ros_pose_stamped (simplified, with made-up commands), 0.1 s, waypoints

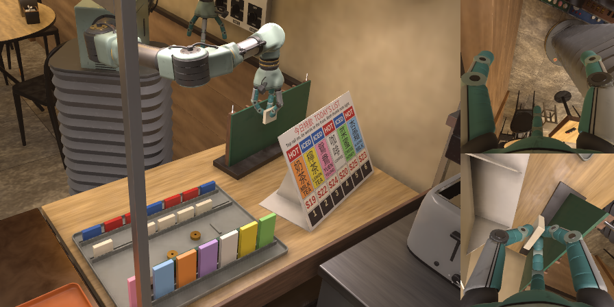R 562 -223 242, 8 0 -100, -74 68 -6, 12, tips 0 -16 147, 10 8 145, -10 8 145. L 299 262 288, 0 0 -100, 0 -100 0, 142, tips 0 82 147, 71 -41 147, -71 -41 147. Base. Camera 525 -1626 974, -5 84 -54, 100 9 5
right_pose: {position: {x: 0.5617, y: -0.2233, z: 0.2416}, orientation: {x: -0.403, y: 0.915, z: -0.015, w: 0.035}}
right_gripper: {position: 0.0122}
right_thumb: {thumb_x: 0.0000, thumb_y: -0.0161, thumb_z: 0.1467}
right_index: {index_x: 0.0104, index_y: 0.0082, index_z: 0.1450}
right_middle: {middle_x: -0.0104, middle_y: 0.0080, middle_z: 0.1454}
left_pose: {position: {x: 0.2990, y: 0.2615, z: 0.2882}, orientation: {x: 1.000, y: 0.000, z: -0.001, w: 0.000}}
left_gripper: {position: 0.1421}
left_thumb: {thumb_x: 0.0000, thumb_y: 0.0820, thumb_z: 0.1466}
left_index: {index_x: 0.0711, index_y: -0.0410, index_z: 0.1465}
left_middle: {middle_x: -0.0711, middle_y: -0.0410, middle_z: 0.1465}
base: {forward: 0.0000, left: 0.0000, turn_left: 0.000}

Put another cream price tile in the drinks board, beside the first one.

right_pose: {position: {x: 0.5834, y: -0.1036, z: 0.2732}, orientation: {x: -0.405, y: 0.914, z: -0.015, w: 0.037}}
right_gripper: {position: 0.0000}
right_thumb: {thumb_x: 0.0000, thumb_y: -0.0099, thumb_z: 0.1445}
right_index: {index_x: 0.0081, index_y: 0.0047, index_z: 0.1435}
right_middle: {middle_x: -0.0077, middle_y: 0.0047, middle_z: 0.1436}
left_pose: {position: {x: 0.2988, y: 0.2619, z: 0.2881}, orientation: {x: 1.000, y: 0.000, z: -0.001, w: 0.001}}
base: {forward: 0.0002, left: 0.0000, turn_left: 0.001}
